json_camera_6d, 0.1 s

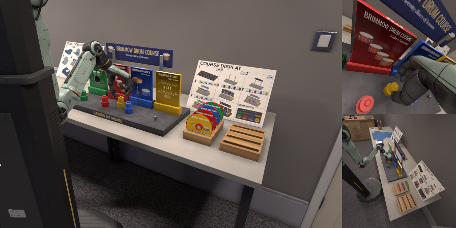R -266 -109 1137, -4 91 41, 85 -19 50, 42, tips 20 26 149, 31 86 150, 8 87 150, -13 49 80. Base. Camera 485, 4 -91 -41
{"arm": {"position": [-0.266, -0.109, 1.137], "rotation": [-0.530, -0.368, 0.764, 0.847, -0.186, 0.498], "gripper": 0.042, "thumb": [0.020, 0.026, 0.149], "index": [0.031, 0.086, 0.150], "middle": [0.008, 0.087, 0.150], "ring": [-0.013, 0.049, 0.080]}, "base": [0.000, 0.000, 0.000]}

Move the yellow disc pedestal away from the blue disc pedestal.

{"arm": {"position": [-0.268, -0.095, 1.143], "rotation": [-0.522, -0.380, 0.763, 0.852, -0.185, 0.490], "gripper": 0.033, "thumb": [0.020, 0.031, 0.149], "index": [0.031, 0.080, 0.150], "middle": [0.008, 0.082, 0.150], "ring": [-0.013, 0.049, 0.080]}, "base": [0.000, 0.000, 0.000]}
